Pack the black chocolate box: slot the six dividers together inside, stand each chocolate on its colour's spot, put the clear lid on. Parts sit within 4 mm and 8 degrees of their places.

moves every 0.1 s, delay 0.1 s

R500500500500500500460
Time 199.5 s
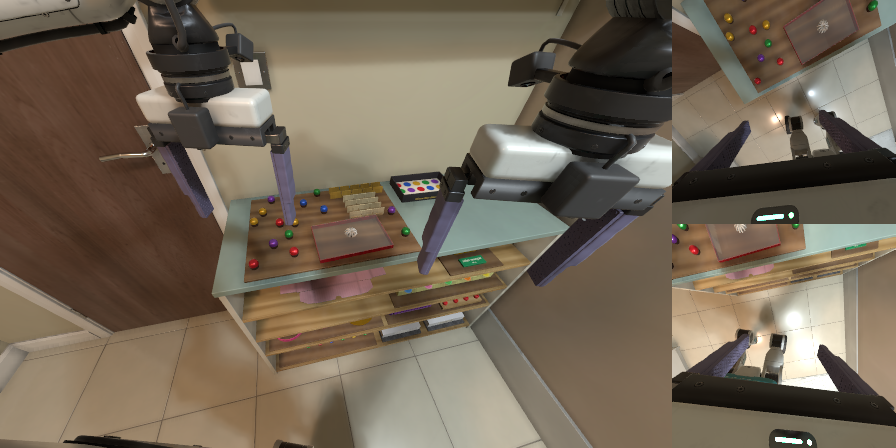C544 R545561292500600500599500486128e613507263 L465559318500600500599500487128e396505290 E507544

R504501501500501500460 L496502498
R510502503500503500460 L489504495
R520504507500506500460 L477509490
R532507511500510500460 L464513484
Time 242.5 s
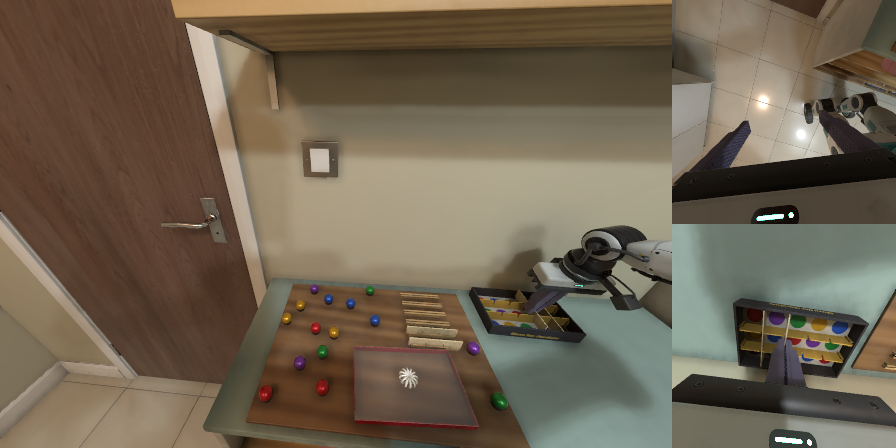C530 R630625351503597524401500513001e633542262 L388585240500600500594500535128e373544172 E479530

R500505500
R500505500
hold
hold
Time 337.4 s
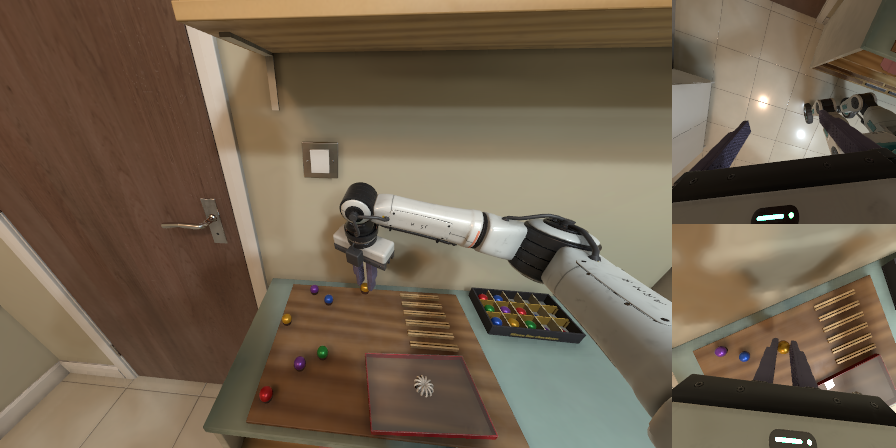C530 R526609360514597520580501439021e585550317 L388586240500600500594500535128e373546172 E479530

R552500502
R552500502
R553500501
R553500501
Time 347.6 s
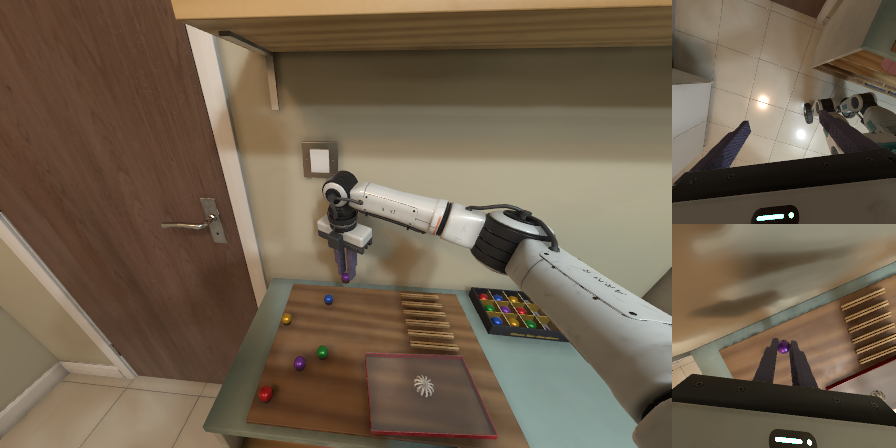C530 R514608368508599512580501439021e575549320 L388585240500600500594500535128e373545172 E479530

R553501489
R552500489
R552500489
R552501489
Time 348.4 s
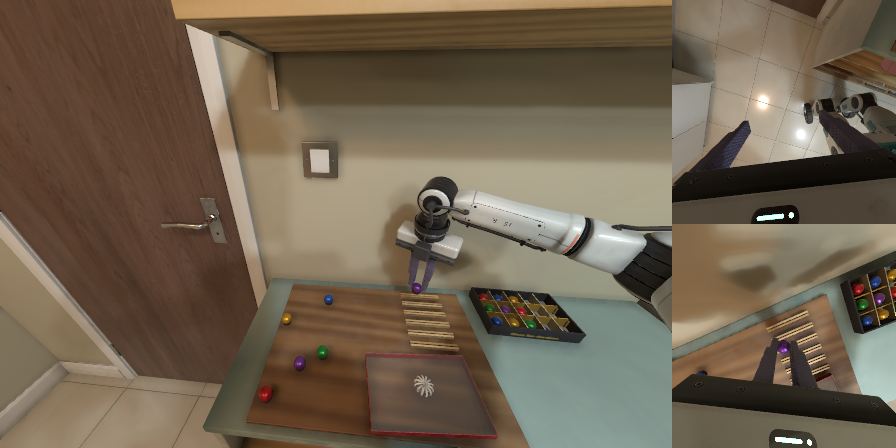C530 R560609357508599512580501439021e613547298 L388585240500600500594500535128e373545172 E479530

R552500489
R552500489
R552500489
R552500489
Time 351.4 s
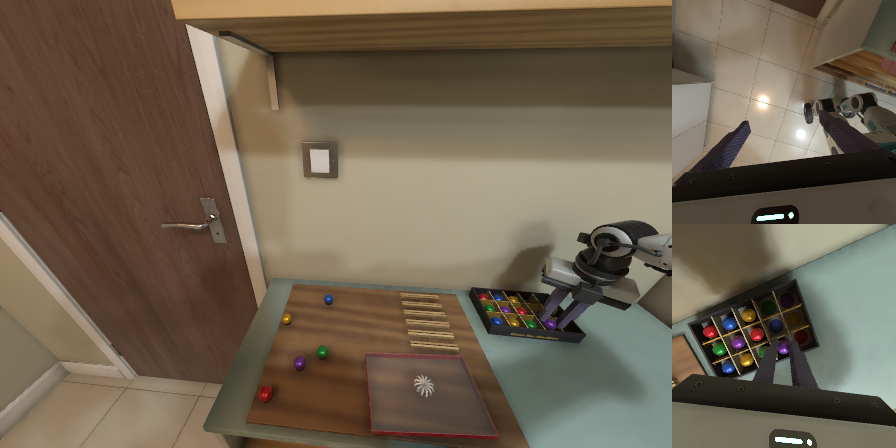C530 R635622341508599511579500439031e633536261 L388585240500600500594500535128e373545172 E479530

hold
hold
R500491500e501503498
R497482500
R484476502499501500500
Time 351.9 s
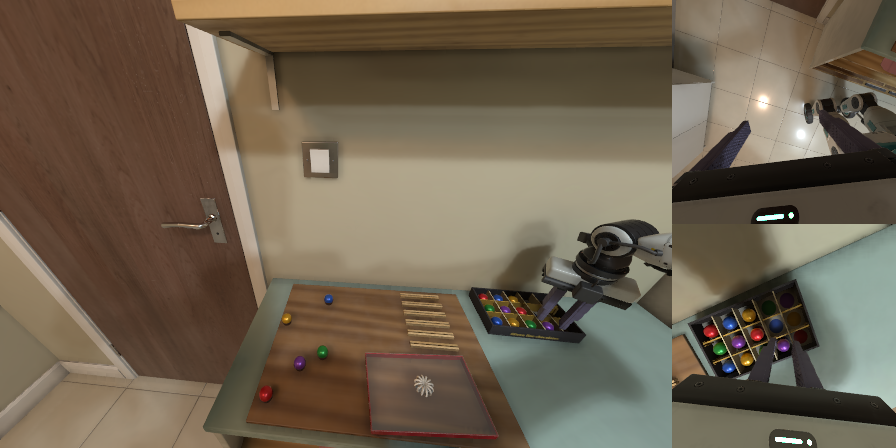C530 R634620341508599511579500439030e633537260 L388586240500600500594500535128e373545172 E479530

R469475505499502500500
R456484507499502501500
R448495508499503501500
R445501508498503501500
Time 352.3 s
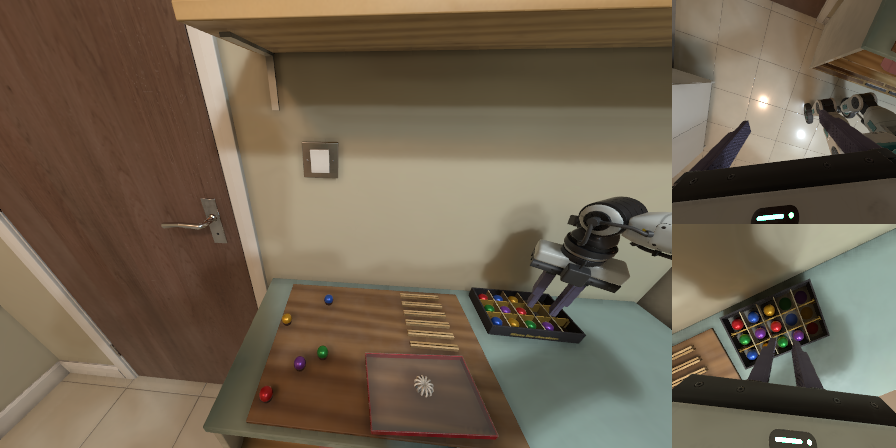C530 R619611343508599510578500437030e632538266 L388586240500600500594500535128e373545172 E479530

R445501509498503501500
R446500508499503501500
R445500508499503502500
R445500508499503502500
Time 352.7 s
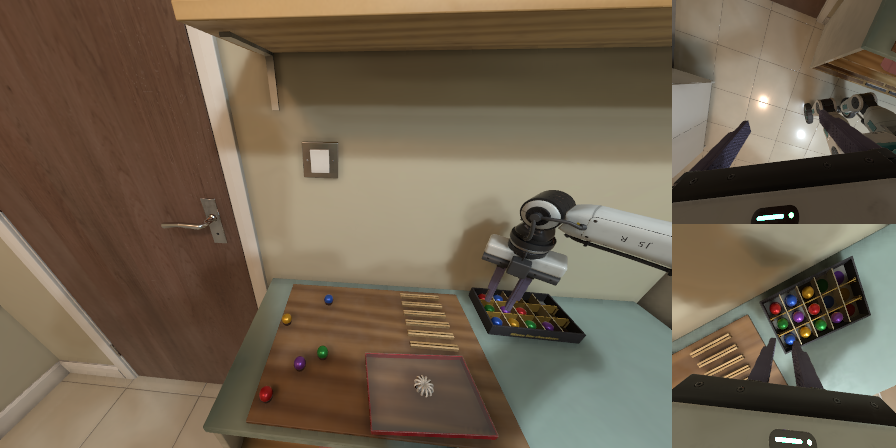C530 R595612347507599507575499433030e627543279 L388586240500600500594500535128e373545172 E479530

R445500509499503501500
R445500509499502501500e476509535
R446500509499502502500e473507534
R446500508499503502500e470507533
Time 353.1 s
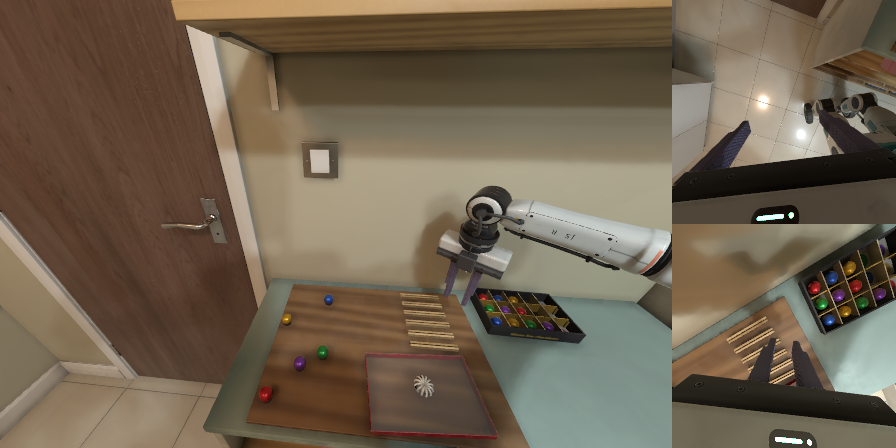C530 R571612351506600505572499430030e616547295 L388586240500600500594500535128e373545172 E479530

R446501508499503502500e467507532
R445500508499503501500e464505531
R445500508499503501500
R445500508499503502500
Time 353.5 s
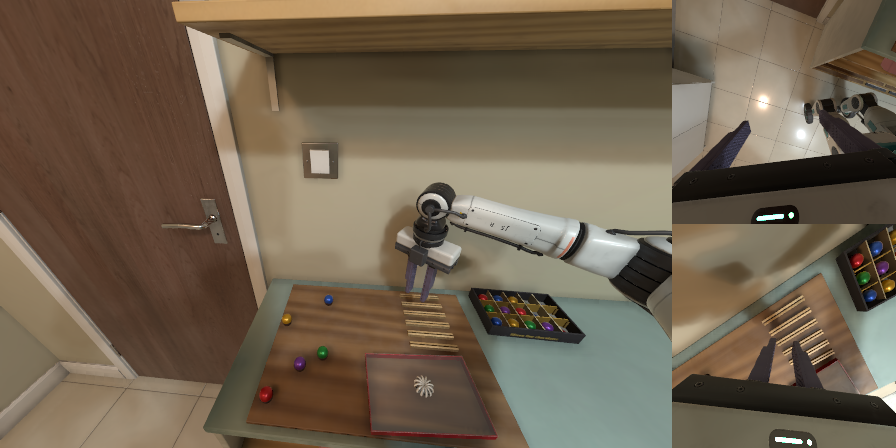C530 R546612355504600503568499427030e600550309 L388586240500600500594500535128e373546172 E479530

R446500508499503502500
R446500509500503502500
R445500509500502501500
R445500508499502501500
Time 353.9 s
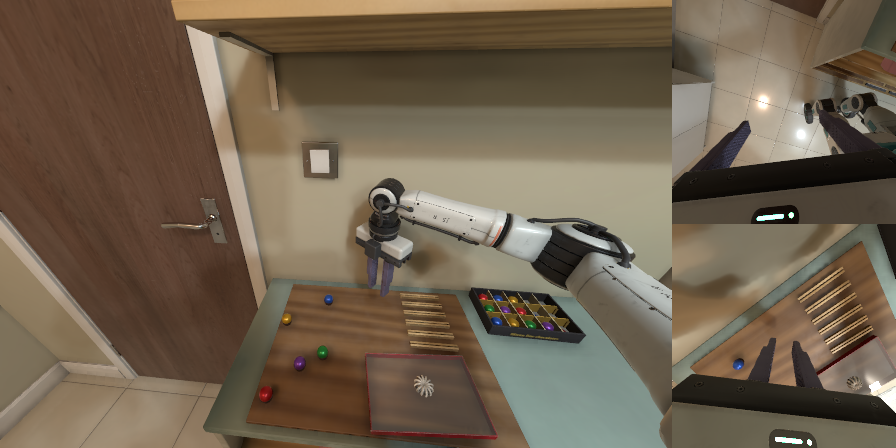C530 R522612359502600501565499424030e580551318 L388586240500600500594500535128e373545172 E479530

R446501508499503502500
R450506508500503502500
R457513507501502501500
R474517504501501501500
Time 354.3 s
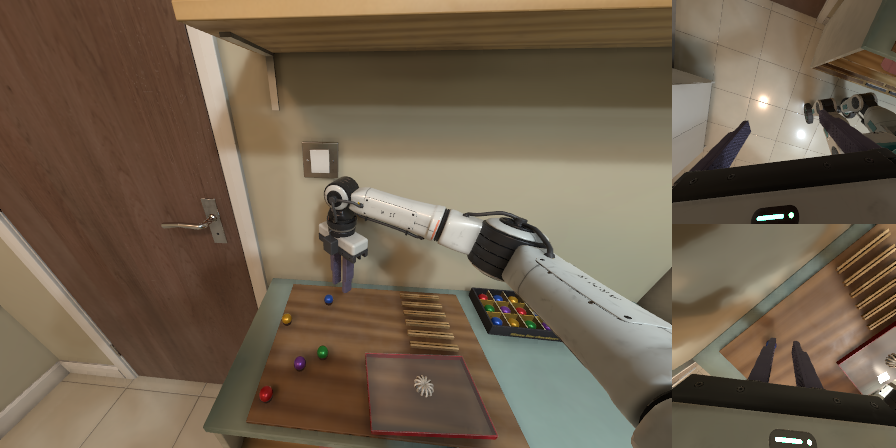C530 R499614363501600499562499421030e559552322 L388586240500600500594500535128e373545172 E479530

R491518502
R500512501
hold
hold
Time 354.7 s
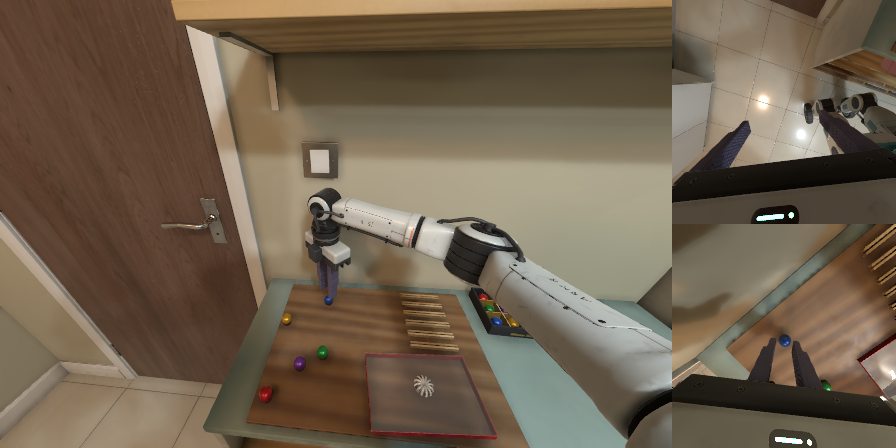C530 R495620364501600500561500421030e557554321 L388586240500600500594500535128e373545172 E479530

hold
R501505499
R501510499
R501512499
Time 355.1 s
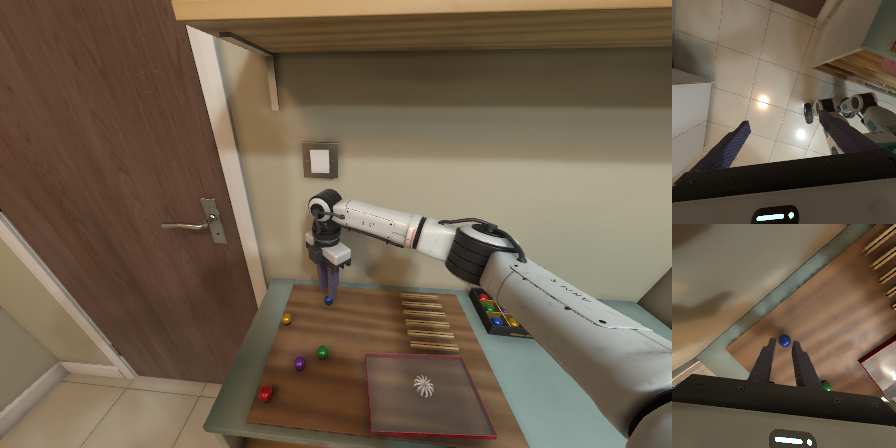C530 R495621363500600500561500421030e557555321 L388586240500600500594500535128e373545172 E479530

R500511500
R500507500
hold
hold
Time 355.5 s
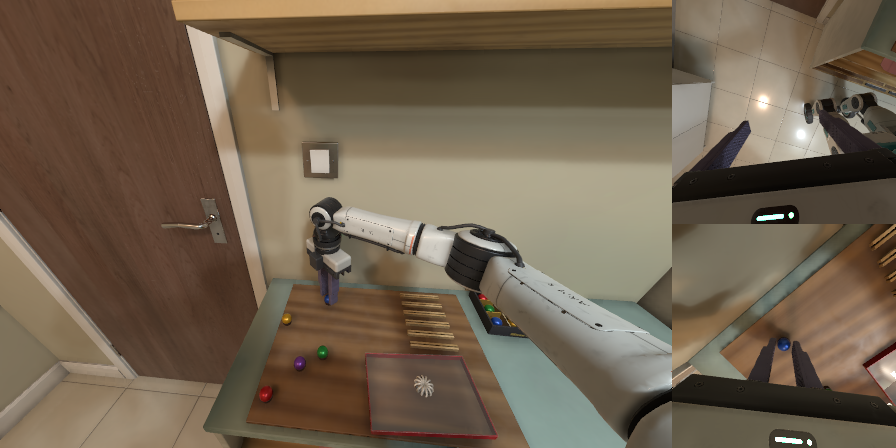C530 R495625363500600500561500421030e557557321 L388586240500600500594500535128e373545172 E479530

R500500500500500500497
R500500500500500500496
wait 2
R500500500500500500497
hold
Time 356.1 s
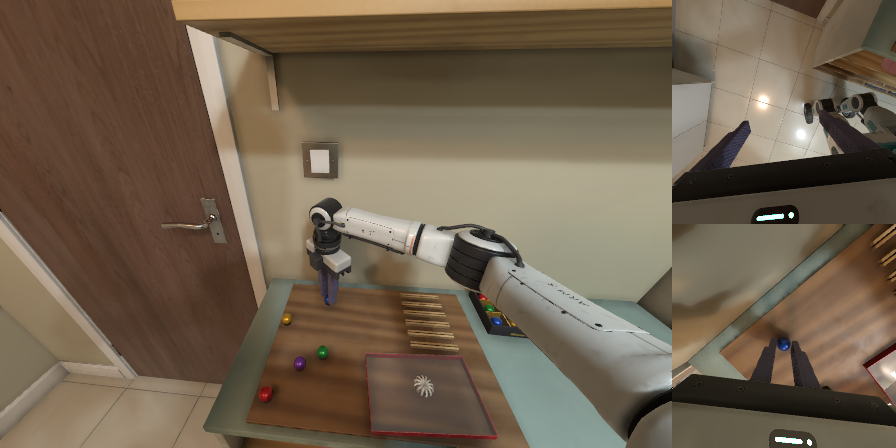C530 R495625363500600500561500421023e557557321 L388586240500600500594500535128e373545172 E479530

R500500500500500500497
hold
R500498500
R500491500
R501482500
